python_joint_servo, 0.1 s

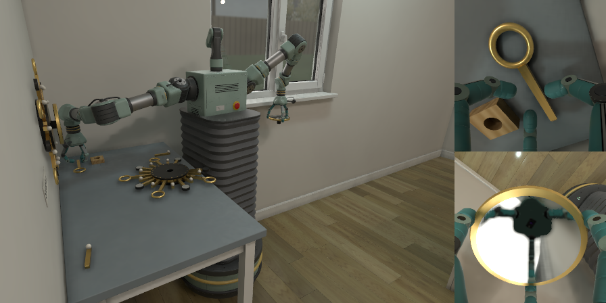R joints 31 137 -87 130 -87 39 66, 64 -553 949, 0 0 -100, -1 100 0, 137, tips 0 -79 147, 65 38 147, -65 39 147. L joints 122 105 -129 89 -128 99 40, 252 662 868, 0 0 -100, 12 99 0, 38, tips 0 27 132, 23 -14 132, -23 -13 133. Torso joints 376. Base. Camera -1206 884 1404, 74 -58 -35, -61 -79 1
right.servo_j([0.537, 2.391, -1.521, 2.262, -1.519, 0.686, 1.153])
right.gripper.move(0.137)
right.move_thumb(0.000, -0.079, 0.147)
right.move_index(0.065, 0.038, 0.147)
right.move_middle(-0.065, 0.039, 0.147)
left.servo_j([2.128, 1.832, -2.249, 1.561, -2.234, 1.726, 0.705])
left.gripper.move(0.038)
left.move_thumb(0.000, 0.027, 0.132)
left.move_index(0.023, -0.014, 0.132)
left.move_middle(-0.023, -0.013, 0.133)
torso.move(0.376)
base.move(0.000, 0.000, 0.000)

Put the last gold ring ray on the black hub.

right.servo_j([0.537, 2.393, -1.520, 2.263, -1.518, 0.688, 1.152])
right.gripper.move(0.122)
right.move_thumb(0.002, -0.068, 0.150)
right.move_index(0.044, 0.030, 0.151)
right.move_middle(-0.043, 0.027, 0.151)
left.servo_j([2.131, 1.833, -2.268, 1.557, -2.225, 1.706, 0.703])
left.gripper.move(0.032)
left.move_thumb(0.000, 0.023, 0.132)
left.move_index(0.019, -0.010, 0.132)
left.move_middle(-0.019, -0.010, 0.133)
